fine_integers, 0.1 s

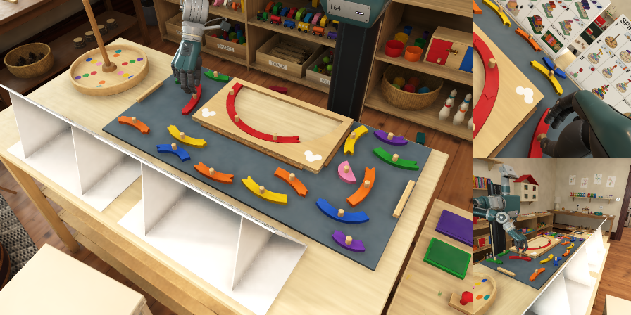R 481 -302 68, 0 1 -100, 97 23 0, 21, tips 15 29 124, 24 65 125, 6 64 125, -10 40 66, -21 39 59. Base. Camera 1186 395 780, -54 -42 -73, -57 82 -6
48055,-30216,6843,-19454,-24567,-79,2052,1471,2899,12433,2379,6455,12486,615,6447,12492,-1007,4042,6569,-2116,3937,5916,0,0,0

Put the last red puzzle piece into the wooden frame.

48092,-30823,5926,-19204,-24778,-34,2037,1480,2890,12436,2379,6502,12488,614,6454,12489,-1010,4040,6524,-2162,3942,5861,8,-5,4
